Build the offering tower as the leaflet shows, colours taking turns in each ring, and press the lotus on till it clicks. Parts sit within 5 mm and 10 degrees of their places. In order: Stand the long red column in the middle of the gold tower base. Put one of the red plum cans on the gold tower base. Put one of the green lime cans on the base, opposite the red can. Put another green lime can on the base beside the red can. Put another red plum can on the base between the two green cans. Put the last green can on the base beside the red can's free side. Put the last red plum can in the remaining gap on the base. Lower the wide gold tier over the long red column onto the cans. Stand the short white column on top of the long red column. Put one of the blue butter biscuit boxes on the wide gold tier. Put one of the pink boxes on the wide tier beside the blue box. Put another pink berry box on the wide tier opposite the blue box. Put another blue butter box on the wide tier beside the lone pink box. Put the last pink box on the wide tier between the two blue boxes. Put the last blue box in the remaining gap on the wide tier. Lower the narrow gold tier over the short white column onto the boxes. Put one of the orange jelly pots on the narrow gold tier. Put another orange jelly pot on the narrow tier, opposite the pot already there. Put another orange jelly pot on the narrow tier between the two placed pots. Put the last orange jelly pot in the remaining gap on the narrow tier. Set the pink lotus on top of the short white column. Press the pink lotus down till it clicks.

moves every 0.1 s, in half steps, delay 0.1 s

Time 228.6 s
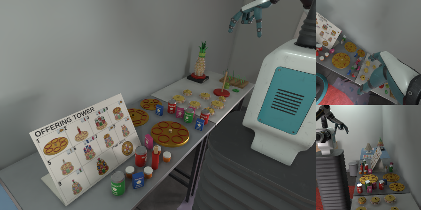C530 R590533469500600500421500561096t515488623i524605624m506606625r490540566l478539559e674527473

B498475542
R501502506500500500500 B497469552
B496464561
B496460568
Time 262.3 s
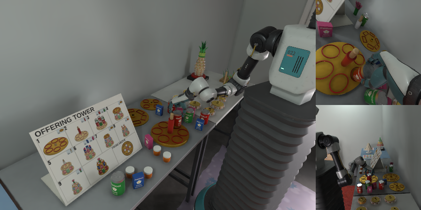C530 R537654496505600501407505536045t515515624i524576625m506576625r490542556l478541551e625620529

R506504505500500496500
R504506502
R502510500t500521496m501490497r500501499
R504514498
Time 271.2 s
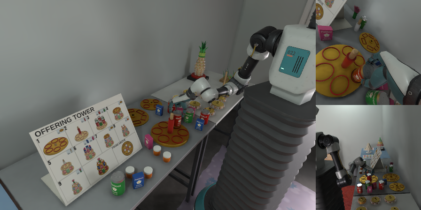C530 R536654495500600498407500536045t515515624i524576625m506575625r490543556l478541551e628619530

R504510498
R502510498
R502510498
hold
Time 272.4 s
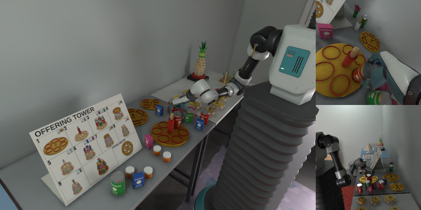C530 R537657495500600498407500536053t515511625i524580625m506579625r490543556l478541551e629620529

Rt500496500i500506500m500507500r500498506l500499504
Rr500499504
R502494498l501500502
R502482498500502500500r500500502
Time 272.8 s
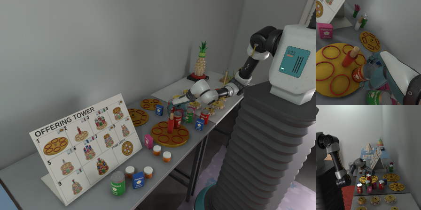C530 R537657495500600498407500536067t515505625i524588626m506588625r490540562l478540555e629620529

R500460498r500500502l500500502
R502436498r500500502l500500502
R502418498r500500502
R502412498r500500502l500500502
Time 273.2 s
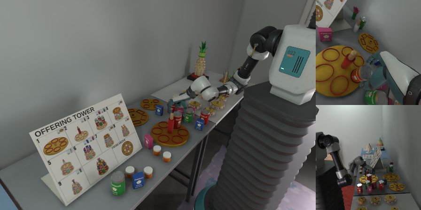C530 R536650495500600498407501537067t515505625i524588626m506588625r490540564l478540558e626619531

R502424498r500500502
R502444498
R504468498
R504488496
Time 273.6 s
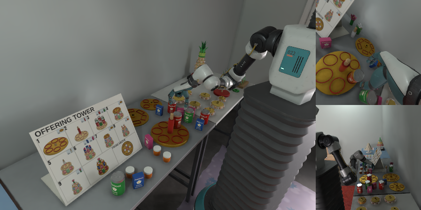C530 R536635495500600498407500537067t515505625i524588626m506588625r490540566l478540560e617614538

hold
R502500496
hold
hold
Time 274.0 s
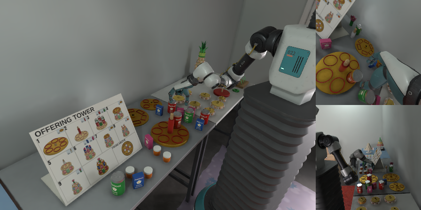C530 R537634495500600498407501537067t515505625i524588626m506588625r490540566l478540560e617614537

B501500501
B507498511
B518494529
B529491547
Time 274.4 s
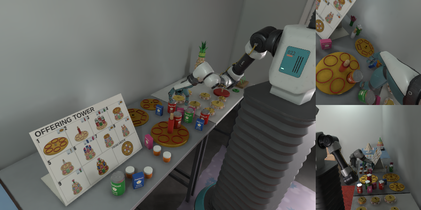C530 R536633494500600498407500536067t515505625i524588626m506588625r490540566l478540560e615614537

B536488557
B537488558
B531489549
B520493531
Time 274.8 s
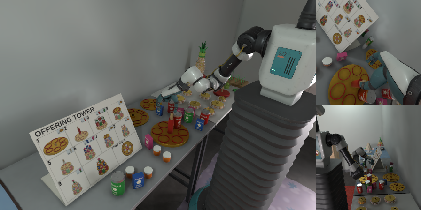C530 R515634468500600498402501520067t515505625i524588626m506588625r490540566l478540560e586615522

hold
hold
R525492494
R515500487
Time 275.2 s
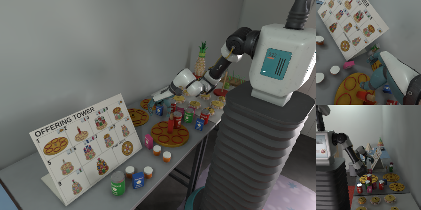C530 R512634464500600497401501517067t515505625i524588626m506588625r490540566l478540560e585616520

R500508482500498500500
hold
R501504492
hold
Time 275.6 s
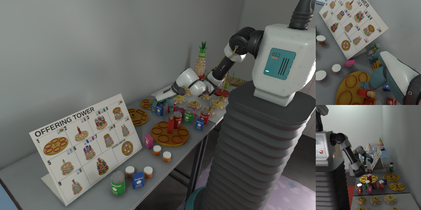C530 R512634463500600497401501516067t515505625i524588626m506588625r490540566l478540560e585617519

R509500493
hold
hold
R497490486500498500500
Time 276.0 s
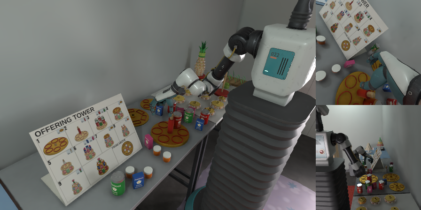C530 R513634463500600497401501516067t515505625i524588626m506588625r490540566l478540560e586617518

R484478480500496500500
R457462466500490502500
R434454456502486502500
R416446450502482502500
